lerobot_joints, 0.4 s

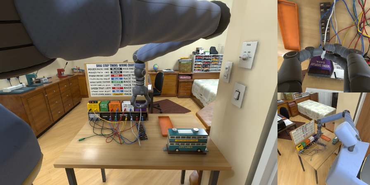R joints 104 59 -119 103 -69 0 40, 733 -468 157, 6 0 -100, -4 100 0, 3, tips 0 -14 159, 15 10 160, -15 13 161. Torso joints 794. Base. Camera -121 -425 556, 95 -4 -31, -5 -100 -2
{"j1.pos": 103.6, "j2.pos": 59.5, "j3.pos": -119.5, "j4.pos": 103.4, "j5.pos": -68.6, "j6.pos": -0.2, "j7.pos": 40.3, "grip.pos": 2, "thumb_x.pos": 0.0, "thumb_y.pos": -14.0, "thumb_z.pos": 158.9, "index_x.pos": 15.2, "index_y.pos": 10.1, "index_z.pos": 159.8, "middle_x.pos": -15.2, "middle_y.pos": 12.8, "middle_z.pos": 160.7, "t1.pos": 793.8, "forward.pos": 0.0, "left.pos": 0.0, "turn_left.pos": 0.0}

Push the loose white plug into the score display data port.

{"j1.pos": 100.1, "j2.pos": 58.0, "j3.pos": -119.9, "j4.pos": 100.6, "j5.pos": -64.8, "j6.pos": -2.3, "j7.pos": 41.3, "grip.pos": 0, "thumb_x.pos": 0.0, "thumb_y.pos": -1.9, "thumb_z.pos": 151.2, "index_x.pos": 15.2, "index_y.pos": 1.8, "index_z.pos": 155.1, "middle_x.pos": -15.2, "middle_y.pos": 0.8, "middle_z.pos": 154.6, "t1.pos": 793.1, "forward.pos": 0.0, "left.pos": 0.0, "turn_left.pos": 0.0}
